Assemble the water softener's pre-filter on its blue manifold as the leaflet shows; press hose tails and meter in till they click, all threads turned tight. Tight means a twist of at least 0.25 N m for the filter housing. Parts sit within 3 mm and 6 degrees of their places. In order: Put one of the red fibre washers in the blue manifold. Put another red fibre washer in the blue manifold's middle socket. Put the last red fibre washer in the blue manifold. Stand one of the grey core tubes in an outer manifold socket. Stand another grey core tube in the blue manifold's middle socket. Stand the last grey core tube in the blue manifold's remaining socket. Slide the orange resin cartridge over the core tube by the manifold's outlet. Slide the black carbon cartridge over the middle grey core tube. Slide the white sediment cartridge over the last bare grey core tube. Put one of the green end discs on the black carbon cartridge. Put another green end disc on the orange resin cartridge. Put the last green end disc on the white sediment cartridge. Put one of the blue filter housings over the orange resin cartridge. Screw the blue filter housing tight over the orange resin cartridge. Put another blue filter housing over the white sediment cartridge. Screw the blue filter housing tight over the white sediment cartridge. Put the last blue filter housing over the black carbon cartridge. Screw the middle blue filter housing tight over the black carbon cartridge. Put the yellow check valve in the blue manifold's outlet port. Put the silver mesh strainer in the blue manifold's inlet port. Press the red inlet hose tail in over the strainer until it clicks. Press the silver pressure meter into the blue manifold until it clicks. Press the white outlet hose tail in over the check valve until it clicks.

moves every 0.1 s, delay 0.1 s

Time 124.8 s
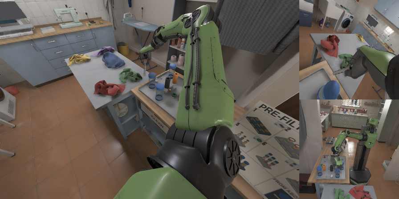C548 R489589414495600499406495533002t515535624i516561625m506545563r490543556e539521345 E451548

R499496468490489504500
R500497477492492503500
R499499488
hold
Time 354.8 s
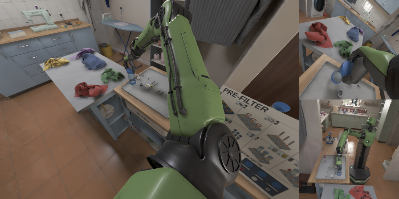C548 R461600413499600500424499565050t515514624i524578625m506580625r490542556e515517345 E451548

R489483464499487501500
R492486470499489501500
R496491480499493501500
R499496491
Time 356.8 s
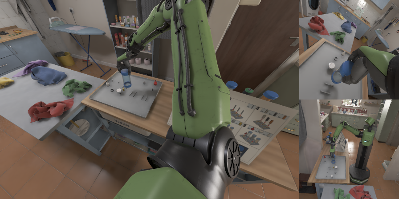C548 R457593397497600498412499548050t515514624i524578625m506580625r490542556e521508341 E451548

B500500417
R501499500 B500500416
Rt501527494r500501500 B500500415
B500500415
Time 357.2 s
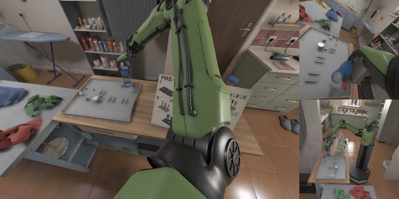C548 R457593397497600498412499548050t515514624i524578625m506580625r490542556e525508340 E451548

B500500416
B500500419
R499500499 B500500423
B500500427
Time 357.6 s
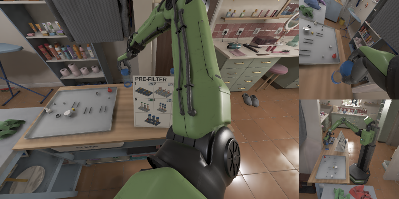C548 R457593397497600498412499548050t514514624i524578625m506580625r490543556e521508341 E451548

B500500432
B500500437
B500500443
R499499499 B500500450
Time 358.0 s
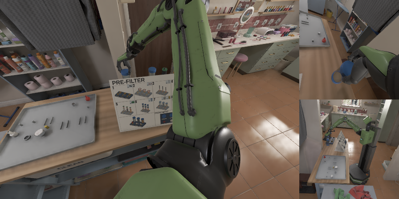C548 R457593397497600498412499548050t514514624i524578625m506580625r490543556e521508341 E451548

B500500459
B500500467
R498499500 B500500475
B500500483
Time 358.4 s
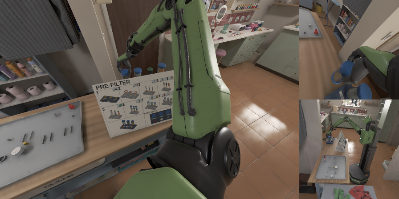C548 R457593397497600498412499548050t514514624i524578625m506580625r490543556e521508341 E451548

R498500499
hold
hold
hold
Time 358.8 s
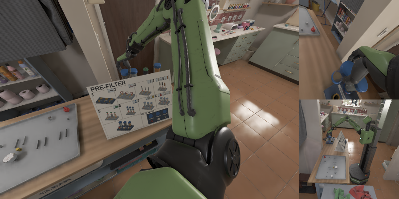C548 R456593397497600498412499548050t514514624i524578625m506580625r490543556e520508340 E451548

hold
R500484503499499501500
R499468506499498502500
R500455507499498503500
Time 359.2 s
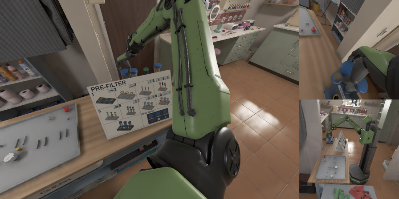C548 R456588397497600497412498547050t514514624i524578625m506580625r490543556e521506339 E451548

R503452507498498503500
R507456510
R510465512500499501500
R515476516
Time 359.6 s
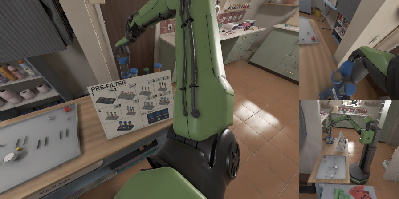C548 R457572401494600495411496545050t514514624i524578625m506580625r490543556e523503338 E451548

R522485521
R531494527501501500500
R538499531502502499500
R542502532502502498500
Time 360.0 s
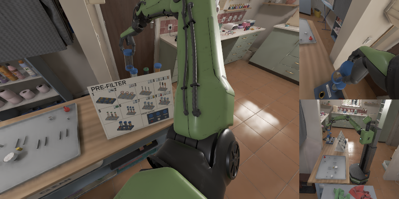C548 R469564411493600496411495546050t514514624i524578625m506580625r490543556e527508341 E451548

R542503529502502497500
R538506524502502497500
R532509519502502496500
R521512512501502496500
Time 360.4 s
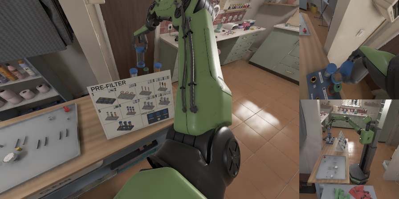C548 R484566421496600499412497548050t514514624i524578625m506580625r490543556e529514344 E451548

R510513506
R503509502500500498500
hold
R500500500
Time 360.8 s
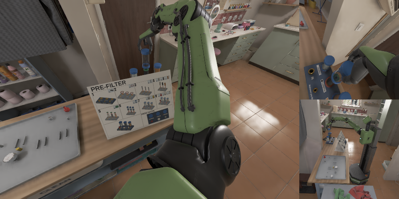C548 R490571425500600500413500549050t514514624i524578625m506580625r490543556e529519345 E451548

hold
hold
R500499500
hold
R501499500
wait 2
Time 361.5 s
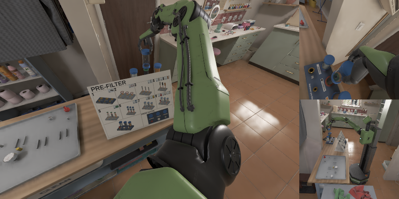C548 R491571425500600500413500549050t514514624i524578625m506580625r490543556e529519346 E451548

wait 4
R499501499500501501500
R498503499
Rt503527495
R500501499
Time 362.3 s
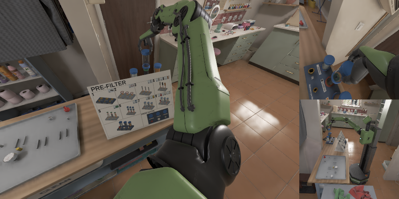C548 R490572425499600500413500550050t514514624i524578625m506580625r490543556e529519346 E451548

R500502499
R500504499
R500505499
R500505500500501500500
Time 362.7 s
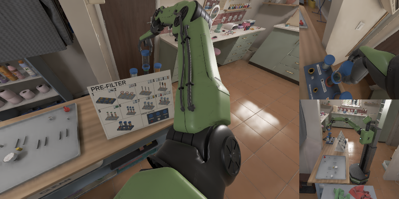C548 R490573425499600499413500550050t515514624i524578625m506580625r490543556e530519346 E451548

hold
hold
hold
R499509499
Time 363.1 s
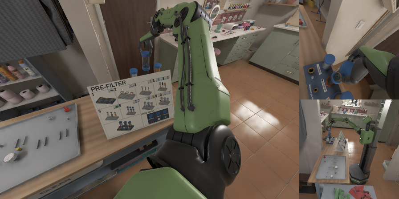C548 R490575425499600499414500550050t515514624i524578625m506580625r490543556e530519346 E451548

R499518499500501500500
R500523500500503500500
R500523500500503500500
R500523499500504500500
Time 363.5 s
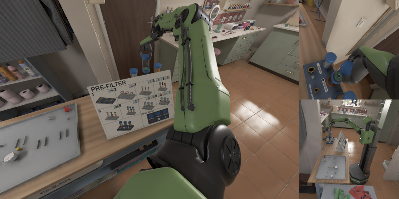C548 R490581425499600499415500552050t515514624i524578625m506580625r490543556e531521346 E451548

R500522499500504500500
R500522500500505500500
R500522500500505500500
R500520500501505500500
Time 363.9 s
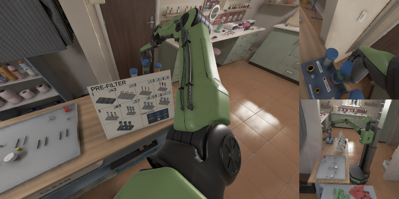C548 R490591425499600499418500557050t515514624i524578625m506580625r490543556e532523347 E451548

R500518500501505500500
R500514499500504500500t501527495m501488498
R500510499500504500500
R500506500
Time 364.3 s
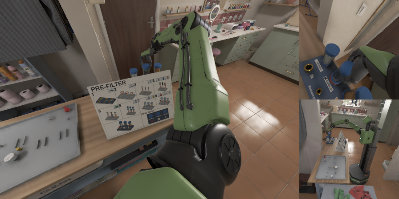C548 R490599425499600499422500562050t515514624i524578625m506580625r490543556e532525347 E451548

hold
hold
hold
R501502500497504502500
